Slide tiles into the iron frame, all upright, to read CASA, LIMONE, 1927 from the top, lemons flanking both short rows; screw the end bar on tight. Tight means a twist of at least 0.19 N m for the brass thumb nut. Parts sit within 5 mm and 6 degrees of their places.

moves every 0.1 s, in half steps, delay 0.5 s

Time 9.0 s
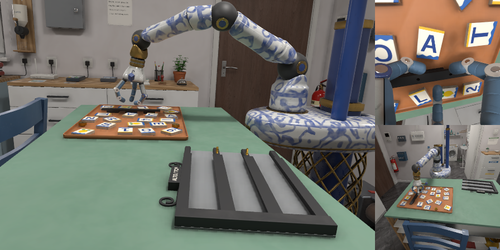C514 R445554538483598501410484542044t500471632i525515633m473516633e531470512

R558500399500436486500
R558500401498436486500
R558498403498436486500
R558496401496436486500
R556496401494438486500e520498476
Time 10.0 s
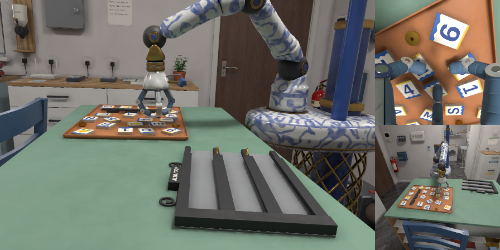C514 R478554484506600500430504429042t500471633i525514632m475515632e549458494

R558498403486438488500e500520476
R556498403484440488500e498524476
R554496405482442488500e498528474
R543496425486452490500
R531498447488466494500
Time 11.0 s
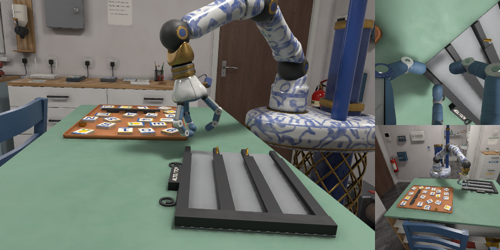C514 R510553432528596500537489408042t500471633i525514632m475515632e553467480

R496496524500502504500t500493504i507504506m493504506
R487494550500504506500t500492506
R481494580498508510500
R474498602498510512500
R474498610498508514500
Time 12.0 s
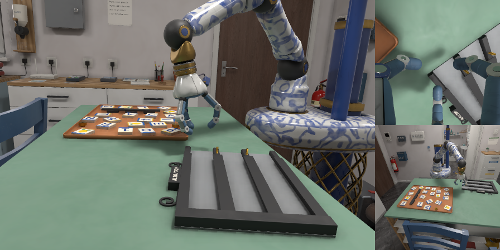C514 R508552445523597496540487409058t500463638i532518638m468519638e555457488

R474500610498510514500
R474498610498510514500
R474498612498510512500
R472500610498510512500
R472500608498508512500
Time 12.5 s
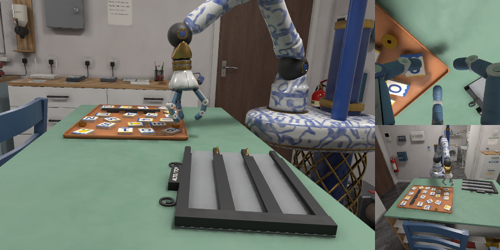C514 R499552475509599491533489406058t500463639i532518638m468519638e558445502

R474498610496510512500
R472498612496510514500e493498544
R472498610496510514500e491502544
R474500608496510512500e487504548
R474502606494510512500e485508550
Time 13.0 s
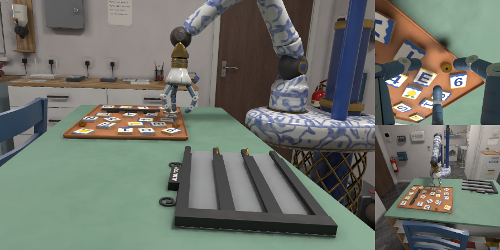C514 R491552506496599488526489404058t500463639i532518638m468519638e558440516

R478514588496508510500
R485526562498506508500
R493520530
hold
hold
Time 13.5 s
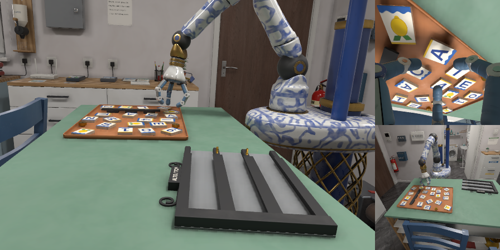C514 R483552536483597484518487403058t500463639i532518638m468519638e555440530

hold
R518508502
R536518505500498500500
R528524503
R508526500
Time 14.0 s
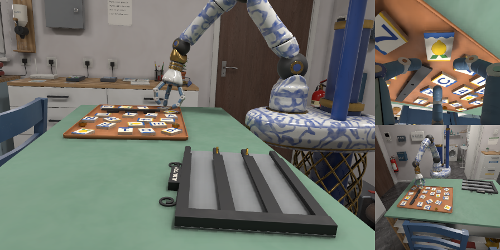C514 R480556550477596482515485402058t500463639i532518638m468519638e551443537

R500526500
R502524498t500501499i497499497m503498497
R502524496t500503496i495498494m505497494
R502524492t500502498m504497495
R500520492i496498497m504498497
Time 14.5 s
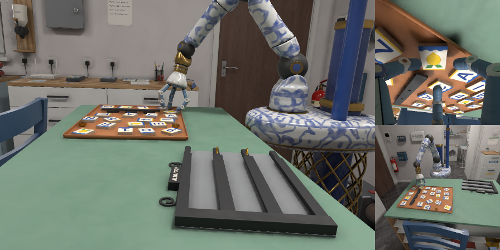C514 R485559551477596482516485402058t500463639i532518638m468519638e552443539

R498516494t500498503i497498499
Rt500498504m502499500
R498510496t500496506i500499500
R500504494t500497505i497497498m503498498
R500492490t500498505i495496498m504497498
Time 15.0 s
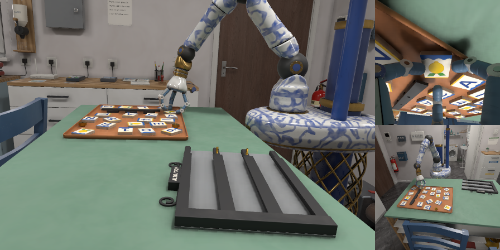C514 R484563551477596483516487402046t500471630i528516633m472516633e550444540

R503472472496504500500t500499503i494496498m506497498
R509454450498508500500t500502500i501500501m499501501
R517460422500512500500
R520480400500516498500
R518494402500516498500m498501501e525486444
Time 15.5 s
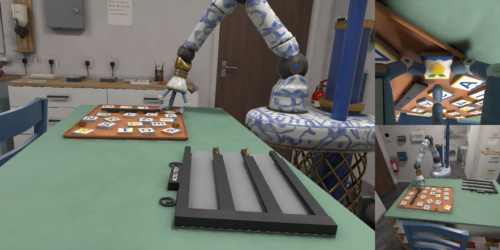C514 R484563551477596483516487402043t500472629i527516633m475515633e550444539

R511498446
R504500486
hold
hold
hold
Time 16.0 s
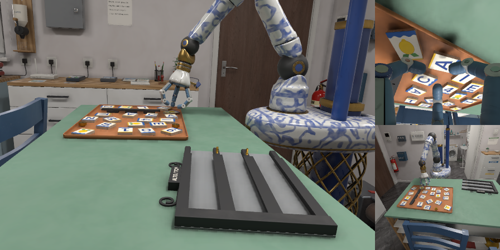C514 R488555535476596485506486401041t500471632i525514632m476514632e559438530

R482482514500506500500t500495502i504503503m495503502
R459468529500512500500t500492507i509505510m490505509
R437478543500518500500t500484514i513508514m486508514
R417494557500522498500t500487512i511506511m489506511
R411500562500524500500t500491507
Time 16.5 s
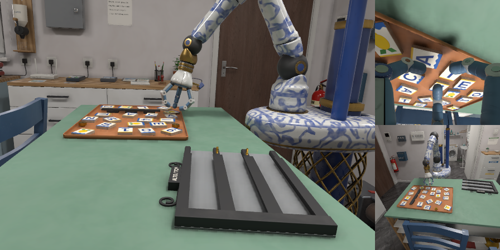C514 R489555528476596486503486401041t500472632i525514632m475514633e561437526

R411500562502526502500
R411500562502526502500
R411502560500526502500
R411500562500526502500e440564513
R411500564500526504500e440570517
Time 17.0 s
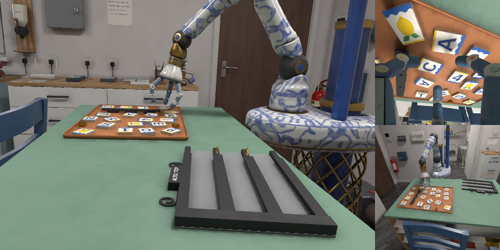C514 R479550535475596488492486401066t500460643i536521644m464521643e554441526

R409500562500524504500
R411500562500524504500
R429502551500520506500
R449500535500516506500
R474498518
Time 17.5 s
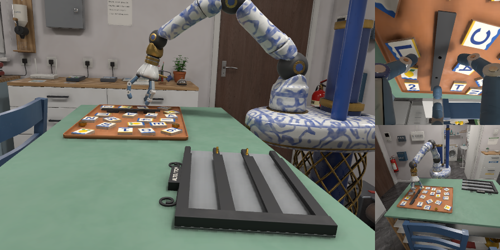C514 R451550554474596496466487407075t500454647i540523647m460523646e537457529

R490500506
hold
hold
R502514500t500503499i497499499m502499499
R502526500t500505496i496498496m504498496
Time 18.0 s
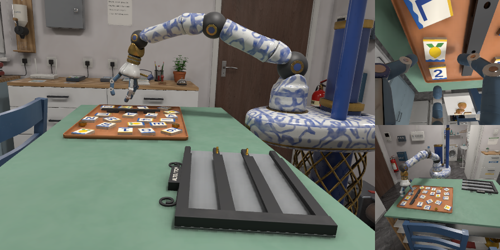C514 R431551568472596501449486415075t500454647i540523647m461523646e524478539

R502530500i496498496m505497496
R504530500t500505494i495497494m505497494
R502524498t500504498i498499500m502499500
R500516498t500505498i494497498m505497498
R500514500t500502498i499499497m501499497
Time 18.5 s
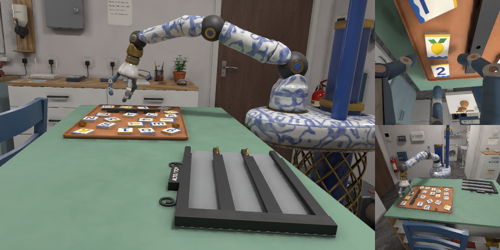C514 R430551569471596501449485416075t500454646i540523647m461523646e523479539

R502514500t500501500i497498498m503498498
R502518500t500502500i496498499m504498499
R500520500t500500498i499499496m501499496
R498514502t500502494i499499494m502499494
R498512500t500501496i504502501
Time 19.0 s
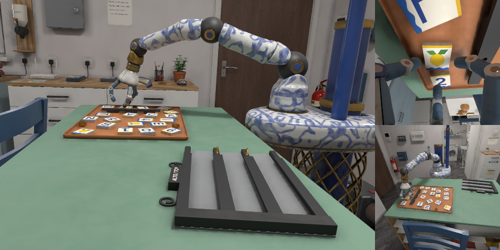C514 R430559568471596501449485415060t500463641i533519642m467519642e523481539

R498510498t500497502i504502503m502499496
R498508498t500498503i499499499m500500501
Rt500502502i496498497m503498500
R498510500t500503500i494497496m503498500
R498502500t500504499i494497496m505498497
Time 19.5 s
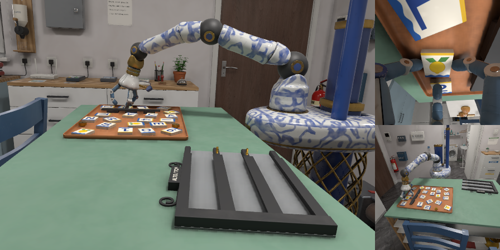C514 R430563569471596501449485415052t500465637i529517637m472516636e522482539

R500490496t500505496i495496496m504498496
R510466480494512500500m503498497
R525448458490526496500t500505496i497495497
R541458431488542492500t500504498e523450436
R554480411486554490500e525454418
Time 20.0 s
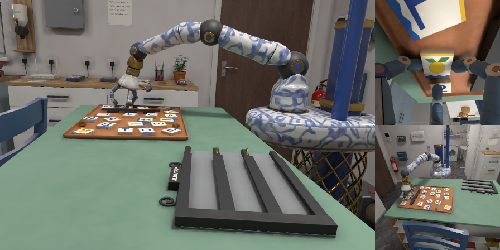C514 R430563569471596502449486415048t500466637i527516635m474515634e522483539

R558490401486560488500
R558496403486562486500
R558500403486564486500
R560502401488564486500
R560502401490562486500
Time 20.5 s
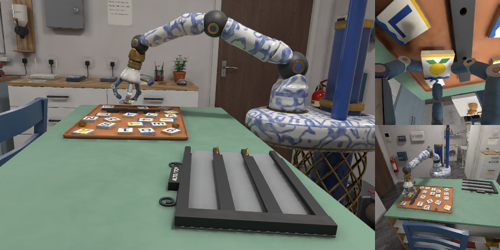C514 R436555560474597501433483428044t500467634i526517633m478512630e525474531

R558502401492562486500e535494427
R560502399494564486500e537498425
R560502401496564486500e539500431
R558502403496564488500e539502439
R558502403498562488500i497494498e539506443
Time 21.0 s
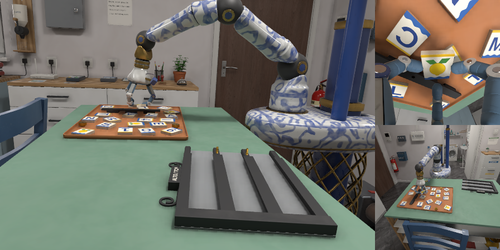C514 R450555536484599500405484474044t500467634i526517633m478512630e535465510

R558500403498562486500e539510445
R558498403500564486500
R556498403502564486500
R556496405504562488500
R556496405504562488500
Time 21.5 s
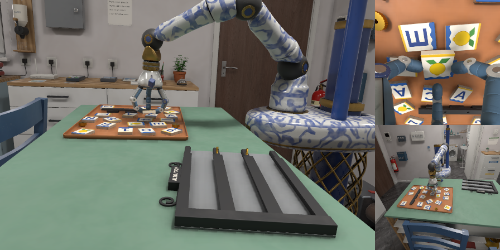C514 R467555509495600500406495534044t500467634i526517633m478512630e546464491

R556496403504562488500
R556498403506562486500e533524461
R558498405508562486500e531528463
R556498403510562486500e529526469
R556498403512562488500e522526472
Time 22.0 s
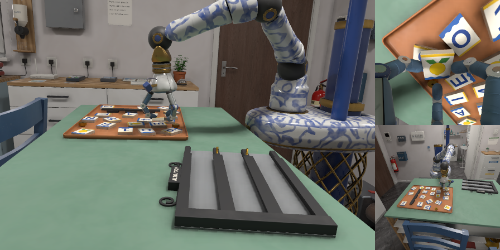C514 R485555479508600500447504585044t500467634i527517634m478512630e557466477

R556498405512562488500e520526474
R556496409512558486500e516528478
R543496425510548488500
R529498447508534492500
R514498472504518496500
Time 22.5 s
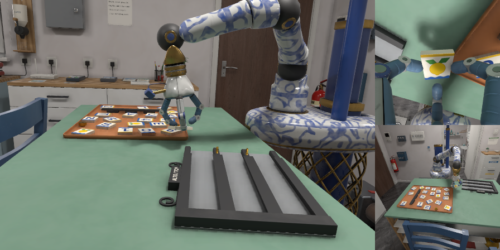C514 R501554452519598500504500600044t500467634i527517634m478512630e567472467

hold
hold
R500500502
hold
R500500500500500500500
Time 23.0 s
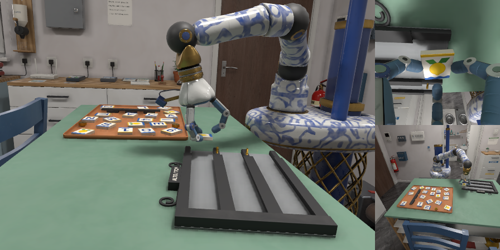C514 R515554430529596500549486586044t500467634i527516634m478512630e571479462

R500512500506500502500
R500526500514500502500
R502530500514498502500
R500528500508498502500
R500526500504500500500
